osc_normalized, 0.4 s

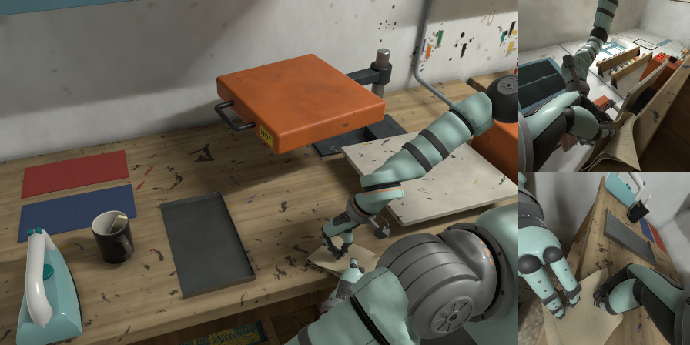R 378 159 30, -9 -15 -98, 49 85 -17, 0, tips 11 35 104, 19 41 105, 3 41 105. L 323 145 26, 69 -53 -50, -35 36 -86, 0, tips 13 -32 106, 18 -43 106, 3 -41 106. Camera -271 556 832, 75 -24 -61, -32 -95 -1

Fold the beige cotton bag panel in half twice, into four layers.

[-0.019, -0.019, -0.051, 0.000, 0.000, 0.000, 1.00, 0.000, 0.000, 0.000, 0.000, 0.000, 0.000, 0.000, 0.000, 0.000, -0.003, -0.003, -0.009, -0.001, 0.001, -0.011, 1.00, 0.000, 0.000, 0.000, 0.000, 0.000, 0.000, 0.000, 0.000, 0.000]
